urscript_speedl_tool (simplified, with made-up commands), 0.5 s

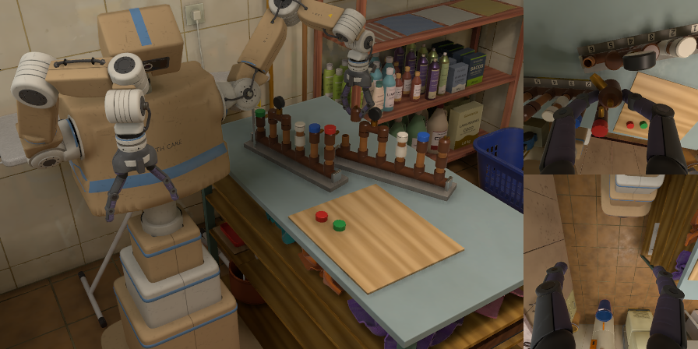R -283 710 1019, 0 100 0, 87 0 49, 126, tips 0 -74 146, 0 74 147. L 267 804 1626, 1 100 1, 74 0 -67, 26, tips 0 21 144, 0 -21 146. Base. Camera 1826, -2 53 85, 100 4 0

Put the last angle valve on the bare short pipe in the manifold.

right: speedl(in_tool([0.001, 0.000, 0.000, 0.00, 0.00, 0.00]), a=5)
right: rq_move(0)
right: set_thumb([0.000, 0.000, 0.000])
right: set_index([0.000, 0.000, 0.000])
left: speedl(in_tool([0.053, -0.107, 0.055, 0.00, 0.00, 0.93]), a=5)
left: rq_move(233)
left: set_thumb([0.000, 0.000, 0.000])
left: set_index([0.000, 0.000, 0.000])
set_base([0.000, 0.000, 0.000])
